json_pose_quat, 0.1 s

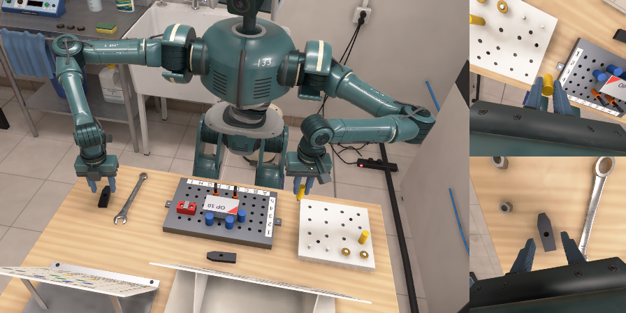R 388 -375 26, 1 0 -100, -22 98 0, 47. L 376 215 143, 0 0 -100, 17 -99 0, 19. Base. Camera 1059 107 874, -72 -9 -68, -16 99 5
{"right": {"position": [0.388, -0.375, 0.026], "rotation": [0.004, -0.109, 0.994, -0.001], "gripper": 0.047}, "left": {"position": [0.376, 0.215, 0.143], "rotation": [0.001, -0.997, -0.083, 0.000], "gripper": 0.019}, "base": [0.000, 0.000, 0.000]}

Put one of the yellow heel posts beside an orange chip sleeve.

{"right": {"position": [0.388, -0.375, 0.025]}, "left": {"position": [0.362, 0.160, 0.150], "rotation": [0.000, -0.998, -0.070, 0.001], "gripper": 0.000}}
